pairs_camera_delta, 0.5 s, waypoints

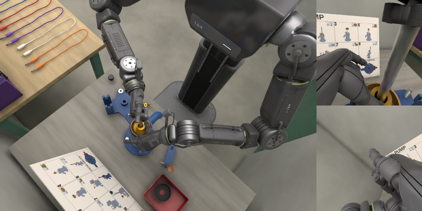R -7 42 620, 82 55 -17, -57 73 -37, 0, tips 46 84 66, 19 38 45, 4 38 44, -11 36 40, -24 32 46. L -84 97 759, -60 -24 77, 68 -65 33, 64, tips 13 14 102, 12 -89 104, 5 -36 62, -8 -34 56, -18 -33 50. Base. Camera 962, 9 -38 -92

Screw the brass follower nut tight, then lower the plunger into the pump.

R: position x=+1 y=-1 z=+0 rotation rx=+1.3 ry=-0.4 rz=+0.4 thumb thumb_x=+0 thumb_y=+0 thumb_z=+0 index index_x=+0 index_y=+4 index_z=+1 middle middle_x=+0 middle_y=+4 middle_z=+0 ring ring_x=+0 ring_y=+2 ring_z=-2 little little_x=+0 little_y=+0 little_z=-2 | L: position x=-3 y=+21 z=-11 rotation rx=+0.0 ry=-0.1 rz=+0.0 grip=-12 thumb thumb_x=+0 thumb_y=-7 thumb_z=+3 index index_x=+0 index_y=+0 index_z=+0 middle middle_x=+0 middle_y=+0 middle_z=+0 little little_x=+0 little_y=+0 little_z=+0 | base forward=+0 left=+0 turn_left=+0.0
